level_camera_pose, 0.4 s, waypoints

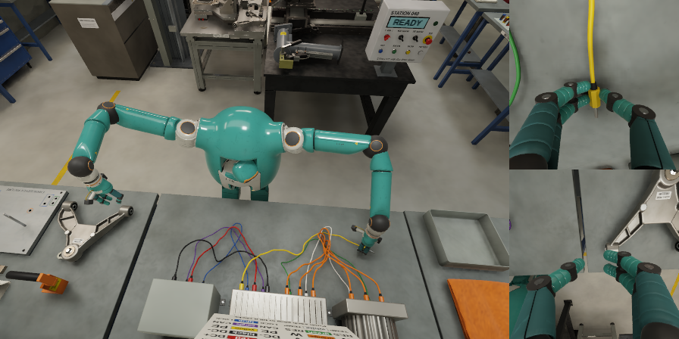R -590 897 507, 0 100 0, -100 0 9, 27, tips 0 -22 145, 12 22 146, -12 21 147. L 503 1134 394, 8 100 -6, 59 0 81, 11, tips 0 15 145, 12 -13 146, -12 -13 146. Base. Camera 1972, 0 80 60, 100 0 0
R353724377500600500400500509027t500500500i500500500m500500500 L626783349508600494559500581011t500500500i500500500m500500500 B500500500

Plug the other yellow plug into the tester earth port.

R353724377500600500400500509026t500501500m500499500 L626781354508600494559500581000t500485493i500512495m500514494
